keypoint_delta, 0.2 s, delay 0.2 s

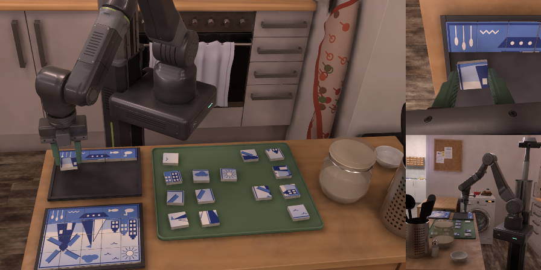R -305 779 903, 0 100 0, 98 0 22, 41. Base. Camera 825, 3 60 80, 100 -6 0

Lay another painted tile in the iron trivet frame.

R490505501509501506491501494 B500500500
